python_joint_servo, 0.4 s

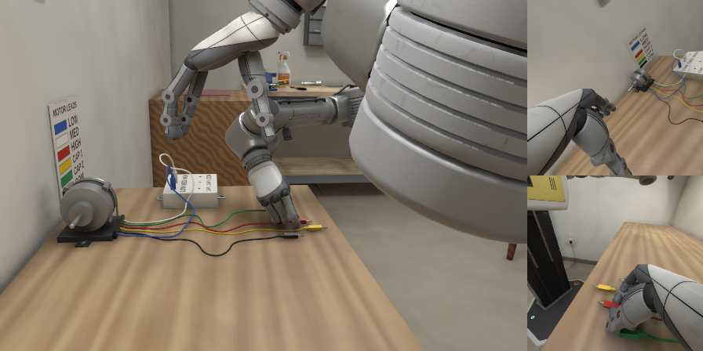R joints 59 46 -58 94 118 -84 -38, 514 -127 802, -49 -10 -87, -21 98 0, 0, tips 18 39 121, 19 62 122, 7 47 70, -11 44 62. L joints 71 63 -48 133 65 -97 79, 583 183 1056, 0 0 -100, -100 0 0, 104, tips 9 10 133, 25 -112 135, 6 -113 135, -11 -113 131. Torso joints 634. Camera 429 696 1157, 18 -94 -29, -98 -20 2
right.servo_j([1.021, 0.799, -1.011, 1.643, 2.062, -1.467, -0.665])
right.gripper.move(0.000)
right.move_thumb(0.018, 0.039, 0.121)
right.move_index(0.019, 0.062, 0.122)
right.move_middle(0.007, 0.047, 0.070)
right.move_ring(-0.011, 0.044, 0.062)
left.servo_j([1.246, 1.108, -0.831, 2.330, 1.131, -1.698, 1.381])
left.gripper.move(0.104)
left.move_thumb(0.009, 0.010, 0.133)
left.move_index(0.025, -0.112, 0.135)
left.move_middle(0.006, -0.113, 0.135)
left.move_ring(-0.011, -0.113, 0.131)
torso.move(0.634)

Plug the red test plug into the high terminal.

right.servo_j([1.020, 0.798, -1.012, 1.642, 2.062, -1.467, -0.667])
right.move_thumb(0.018, 0.044, 0.120)
right.move_index(0.020, 0.059, 0.120)
right.move_middle(0.007, 0.048, 0.068)
right.move_ring(-0.011, 0.047, 0.060)
